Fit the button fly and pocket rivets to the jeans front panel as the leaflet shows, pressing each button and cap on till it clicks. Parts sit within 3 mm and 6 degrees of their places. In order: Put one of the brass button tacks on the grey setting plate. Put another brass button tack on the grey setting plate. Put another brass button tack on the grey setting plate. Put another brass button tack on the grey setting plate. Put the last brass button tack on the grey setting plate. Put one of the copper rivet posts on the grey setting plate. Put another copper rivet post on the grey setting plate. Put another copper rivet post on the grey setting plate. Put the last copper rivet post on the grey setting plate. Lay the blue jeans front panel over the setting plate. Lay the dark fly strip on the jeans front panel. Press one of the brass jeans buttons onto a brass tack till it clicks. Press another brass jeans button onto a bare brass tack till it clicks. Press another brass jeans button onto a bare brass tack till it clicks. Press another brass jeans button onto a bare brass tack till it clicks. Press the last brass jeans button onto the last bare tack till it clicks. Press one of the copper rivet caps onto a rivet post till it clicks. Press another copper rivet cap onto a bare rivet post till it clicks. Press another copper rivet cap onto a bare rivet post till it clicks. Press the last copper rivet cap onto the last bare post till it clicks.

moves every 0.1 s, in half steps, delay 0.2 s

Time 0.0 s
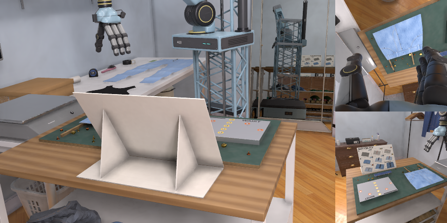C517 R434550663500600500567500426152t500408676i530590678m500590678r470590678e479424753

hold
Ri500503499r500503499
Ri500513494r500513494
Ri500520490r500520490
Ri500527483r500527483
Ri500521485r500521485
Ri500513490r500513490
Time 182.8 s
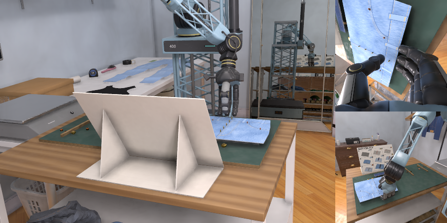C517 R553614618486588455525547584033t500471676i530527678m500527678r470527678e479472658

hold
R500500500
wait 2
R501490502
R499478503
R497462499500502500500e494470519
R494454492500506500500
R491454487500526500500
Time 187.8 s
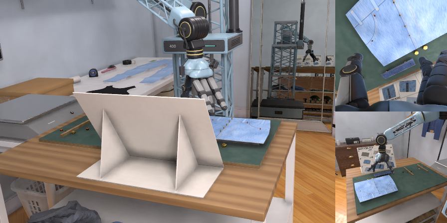C517 R521597584500600500551500414151t500412677i530624658m500586678r470624657e458477668

R484514483497454499500t500509500m500490500e481534499
R482516482497450499500t500508500m500490500e481536499
R479518482497448499500t500506500m500490500e482534500
R482518482497448499500t500506500m500489500e484536499
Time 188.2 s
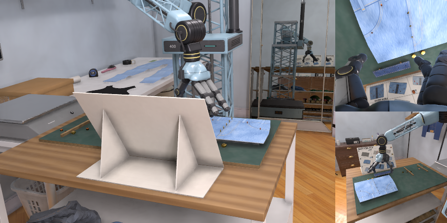C517 R518600581501600499574498432126t500423676i530623658m500573678r470624657e455484668

R481516481497450499500t500507499m500489500
R481516481499450498500t500508499m500489500
R483516480498450496500t500508499m500489500
R483516480498450496500t500508500m500489500e486540498
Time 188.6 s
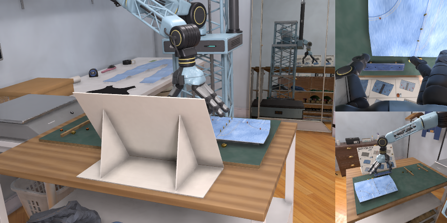C517 R514604577503600498593496465105t500431676i530623658m500559678r470624657e452491667

R481518481499450498500t500509501m500489495e489540497
R479518482499448498500t500509500m500488489e493538495
R480518479499448498500t500510500m500489485e496538493
R481516481499450498500t500509500m500496493e498538492
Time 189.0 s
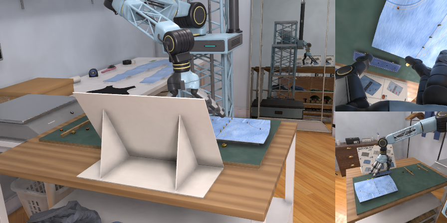C517 R510607573506600500600494501081t500440676i530623658m500544675r470624657e450499667

R481512481501450497500t500509497m500498495e502536490
R481506481502450499500t500510491e506528490
R483500480500450500500t500511487e508524489
R483500480499448498500t500509490m500498498
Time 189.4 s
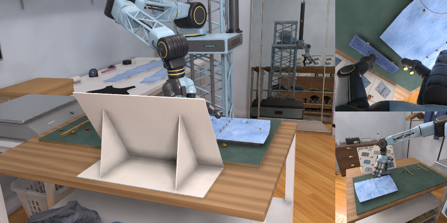C517 R506610569508600503592491537061t500451674i530623658m500536663r470624657e450507665

R483502480501448497500t500504500i500499501m500495498r500496504
R483504480502450499500t500499499i500501498m500500499r500501500
R484508482502450499500t500501496m500501501
R484512482502450499500t500500496i500503497r500501499e517528484
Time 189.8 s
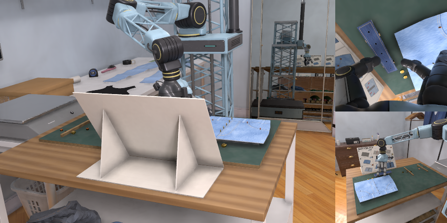C517 R503610565508599507572490569048t500462665i530623659m500533661r470623658e452511662

R485520485500458500500t500500498r500501499
R489528488501468502500m500501500
R494526492501482502500t500500499
R497522495i500505496
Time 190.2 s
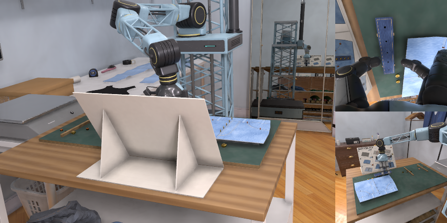C517 R499614561506599510546488588049t500462661i530621660m500535662r470623658e455517659

R499516498
R500508500i500502498
hold
hold
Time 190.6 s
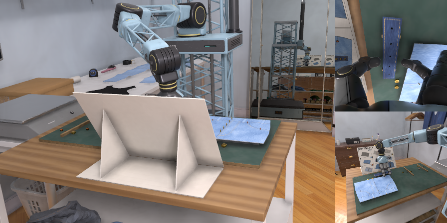C517 R499618560505599511541488590050t500462660i530625657m500536662r470623658e457519658

R498500501
hold
hold
hold
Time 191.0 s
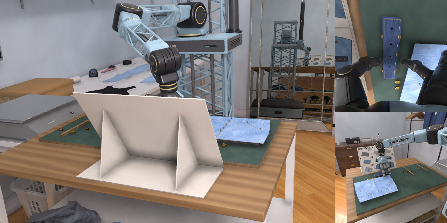C517 R499618560505599511541488590050t500462660i530625657m500536662r470623658e457519658

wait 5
R501510497
R503520496
R503526496
R502522499
R500516500
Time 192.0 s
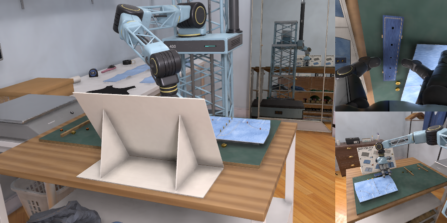C517 R499622560505599511541488590050t500462660i530625657m500536662r470623658e458521657

R500510500
R500506500
Re496512502
Rt500503498m500496498
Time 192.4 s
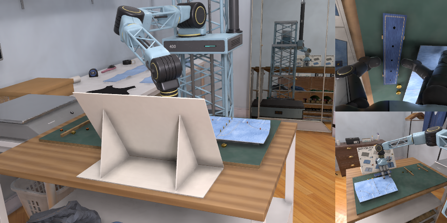C517 R499624560505599511541488590050t500462660i530625657m500536662r470623658e458522657

Rt500505498m500495498
hold
Rm500496500
Rm500495500
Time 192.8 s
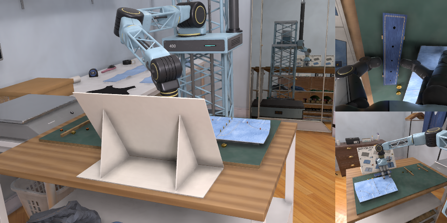C517 R499624560505599511541488590042t500466658i530625657m500532660r470623658e458523657

Rt500503500m500495500
Rt500506500m500500501
Rt500502500i500498501m500498499r500501499
Ri500494505m500497498r500498502
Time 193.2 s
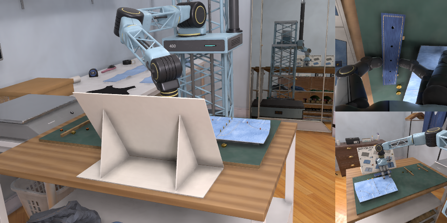C517 R499624560505599511541488590037t500468658i530625657m500529661r470623658e458523657

Ri500493506m500496498r500496503
R500496500t500501499i500494505r500496503
R500488500i500493505r500497502
R500478500t500502499i500493505
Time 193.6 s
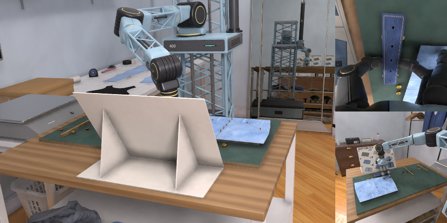C517 R499624560505599511541488590037t500468658i530618662m500528660r470617664e458523657

R500468500
R500472500
R500484500
hold
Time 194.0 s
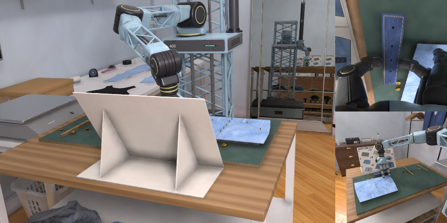C517 R499619560505599511541488590036t500468658i530611667m500528660r470612667e457519658

Rr500504497
hold
R505488504500502500500
R514470509500506500500
R529460516500520500500
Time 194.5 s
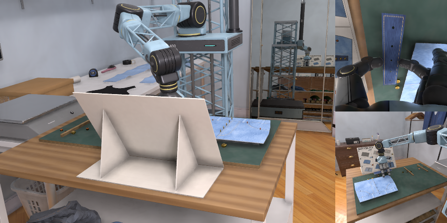C517 R499618560505599511541488590036t500468658i530611667m500528660r470613667e457519658

R547466525500538500500e489472510
R562478533500552500500e487474514
R572488539500558500500e493472508
R575494540500560500500e503452505
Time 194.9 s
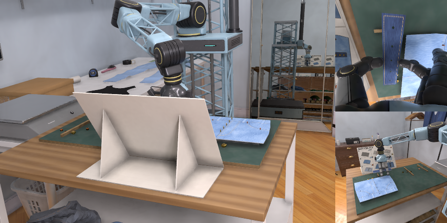C517 R507611564507599509558489581036t500468658i530611667m500528660r470613666e455512660

R578498541500562500500e514436502
R578498541500562500500
R579498542500560500500
R579500542500560500500
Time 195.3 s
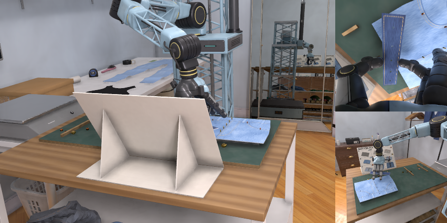C517 R522610572508600505587490548036t500469658i530611667m500528660r470613666e457501660

R579500542500560500500e528460492
R578500541500562500500e533462490
R577500539500562500500e537460489
R574504538501560502500e544464486
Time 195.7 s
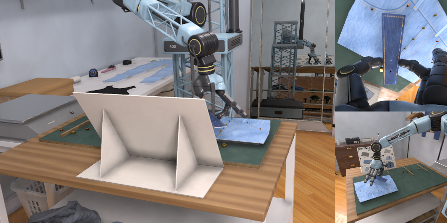C517 R538610581508600500599492506036t500469658i530611667m500528660r470613666e463491659

R565512534501552502500
R552520527502542499500
R533522519502526499500
R517522511500512500500
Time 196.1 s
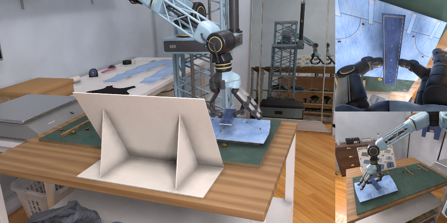C517 R553612588506600497594493466036t500469658i530611667m500528660r470613666e473485655

R507516505
R504510503
hold
hold
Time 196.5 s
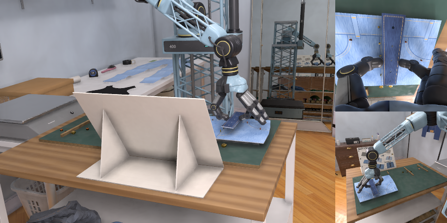C517 R556616590506600497590493458036t500469658i530611667m500528660r470613666e475486654

hold
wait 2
R485502506
R472504510500502500500
R462508513e470500516
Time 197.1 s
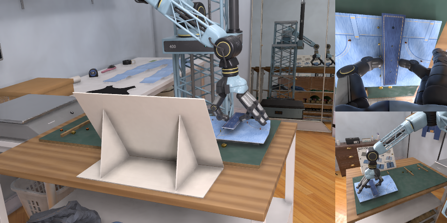C517 R556617590506600497591493458036t500469658i530611667m500528660r470613666e475486654

R465508511
R478508509502502499500
R493506504
R500504500500500500500
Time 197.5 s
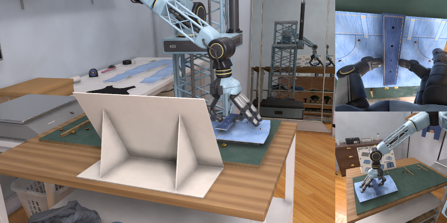C517 R549618592506600497590493457036t500469658i530611667m500528660r470613666e470486657

hold
hold
hold
hold
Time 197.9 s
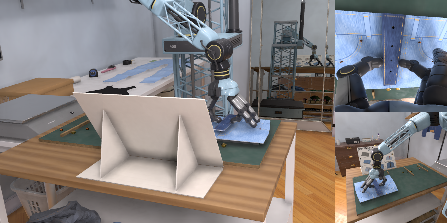C517 R549619593506600497590493457036t500469658i530611667m500528660r470613666e470486657

R499502503
hold
R500504500
R500504500
R500504500
R500504500
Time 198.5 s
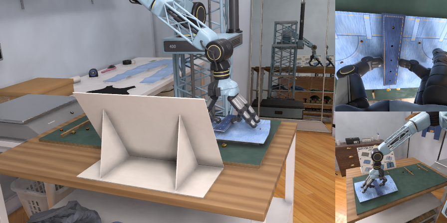C517 R549620593506600497590493457036t500469658i530611667m500528660r470613666e470486657

R500504500
R500504500
R500504500
R500504500
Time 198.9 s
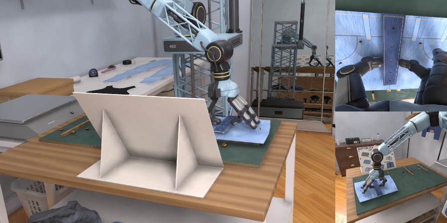C517 R549621593506600497590493457036t500469658i530611667m500528660r470613666e470487656

R500504500
R500500500
hold
hold
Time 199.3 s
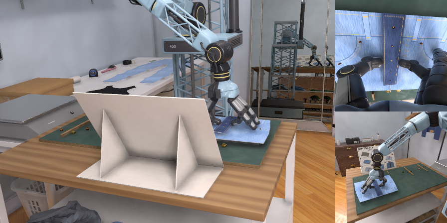C517 R549621593506600497590493457036t500469657i530611667m500528660r470613666e470487656

hold
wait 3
Ri500499500m500498500
Rt500501500m500499500r500501499
R500498500t500499500i500501500m500500499r500501500
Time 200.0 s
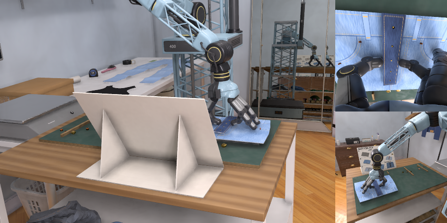C517 R549621593506600497590493457036t500469657i530611668m500529660r470613666e470487656

Ri500501500m500501500r500501500
hold
Rt500498500m500502500
Rt500497500i500504497m500504500r500503498
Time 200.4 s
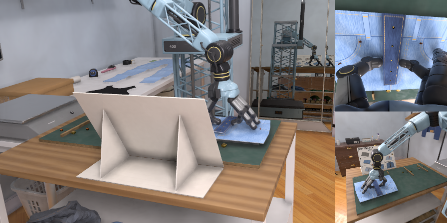C517 R549621593506600497590493457038t500468657i530611667m500529660r470614666e470487656

Ri500509493r500507494
Ri500510492
Rt500499501i500508493r500508494
Ri500506496r500506495
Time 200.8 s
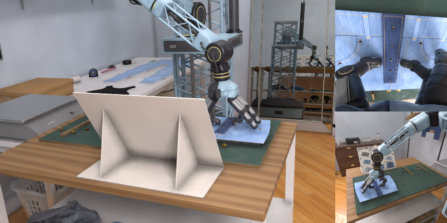C517 R549621593506600497590493457044t500466657i530618662m500533660r470618662e470487656

hold
hold
R500494500
R500488500t500499500
R501480502
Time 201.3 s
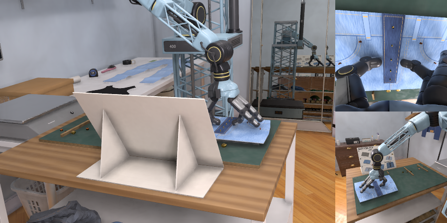C517 R549621593506600497590493457044t500465658i530624657m500533660r470624658e470486656

R496474502500502500500t500503500i500501500m500498500
R480466501500504500500t500507500m500495500
R458464502500508500500t500510500m500491500
R427470502500518500500t500507500m500490500e453476540
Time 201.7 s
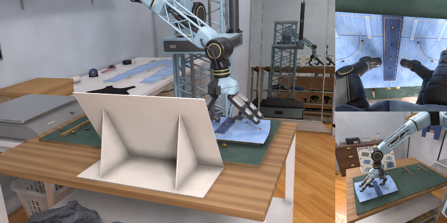C517 R548616593506600497590493456043t500466658i530625656m500532660r470624658e469482659

R401480505499526498500t500503500m500495500e442480549
R378490505499532498500t500502500m500495500e434484555
R369496508500532500500
R366500507502534499500t500503500m500498500
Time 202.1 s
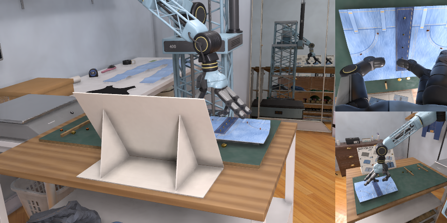C517 R532611593506600495583492444026t500473658i530624658m500523660r470624658e458477668

R366500507500534500500t500500499m500499499e444490557
R366500507500532500500t500501499i500498501m500497499r500498502e444496557
R366500507500532500500t500502500i500501499m500500501r500501499e449498554
R367500504500534500500t500501500i500501499m500498500r500499500e454498551
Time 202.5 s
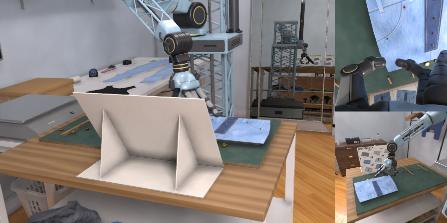C517 R504610595505600494567492426022t500475658i530623658m500520660r470624658e446475680

R368502506500534500500t500502500m500501500r500501498e458500549
R368508506500532500500i500505496m500501500r500503497e461506545
R374516505498532501500r500503497e464514539
R396532505498526501500i500503497
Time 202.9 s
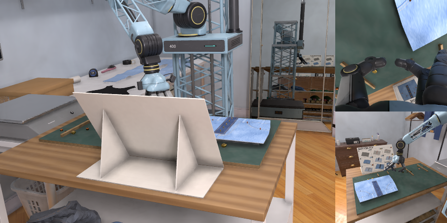C517 R476611596504600493547492412019t500476658i530621660m500519660r470620661e437476690

R428544504498518501500r500503497
R462544502500510500500r500503497
R484534499r500503497
R496518500r500503497
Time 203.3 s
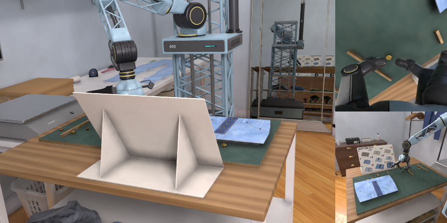C517 R457618596504600492531491405020t500477658i530625657m500520660r470619662e432481693

Rr500503497
hold
Rr500505496
hold
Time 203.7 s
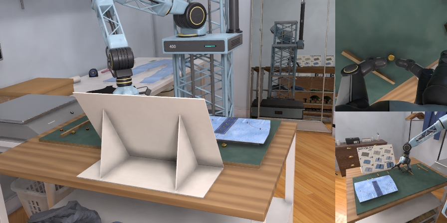C517 R456621596503600492531491405020t500477658i530625657m500520660r470616664e432483693

Rr500506495
Rr500505496
Rr500504496
hold
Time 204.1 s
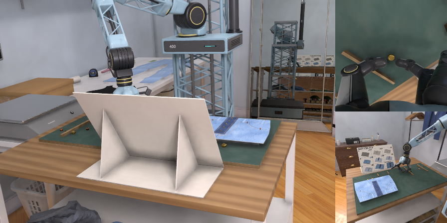C517 R456621596503600492531491405020t500477658i530625657m500520660r470621661e432483693

R501504497r500502498
R500508496
R500512496501500502500
R501512497
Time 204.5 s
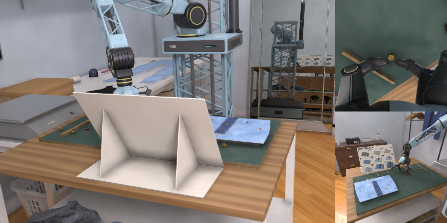C517 R456622596503600492531491405020t500477658i530625657m500520660r470624657e432483692

R502510499
R500510500
R498508501
R500510500
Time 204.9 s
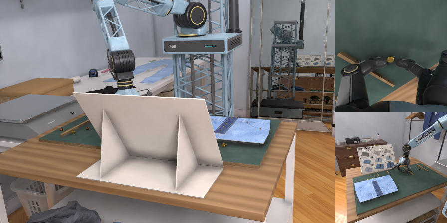C517 R456624596503600492531492405020t500477658i530625657m500520660r470625657e433484691

R500508500e495508503
R500508500
R500500500
hold
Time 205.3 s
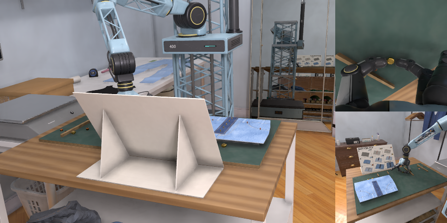C517 R456626596502600492531492405019t500477658i530625657m500520660r470625657e432486690

hold
hold
hold
hold
R498498501
